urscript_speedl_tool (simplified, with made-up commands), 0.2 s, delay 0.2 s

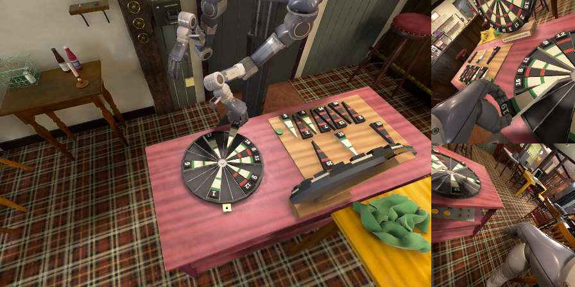R -194 703 975, 0 100 0, -50 0 -87, 96, tips 15 -12 123, 21 106 124, 4 106 125, -13 107 122, -28 104 102. L 80 791 681, 0 100 1, -94 0 33, 26, tips 15 -25 124, 23 -66 126, 6 -66 125, -10 -43 56, -22 -41 51. Base. Camera 887, -2 82 58, 100 3 0

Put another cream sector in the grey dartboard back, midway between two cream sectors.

right: speedl(in_tool([0.000, 0.000, 0.000, 0.00, 0.00, 0.00]), a=5)
right: rq_move(0)
right: set_thumb([0.000, 0.000, 0.000])
right: set_index([0.000, 0.000, 0.000])
right: set_middle([0.000, 0.000, 0.000])
right: set_ring([0.000, 0.000, 0.000])
right: set_little([0.000, 0.000, 0.000])
left: speedl(in_tool([-0.017, 0.031, 0.030, 0.02, -0.03, -0.11]), a=5)
left: rq_move(224)
left: set_thumb([0.000, 0.000, 0.000])
left: set_index([0.000, 0.000, 0.000])
left: set_middle([0.000, 0.000, 0.000])
left: set_ring([0.000, 0.000, 0.000])
left: set_little([0.000, 0.000, 0.000])
set_base([0.000, 0.000, 0.00])
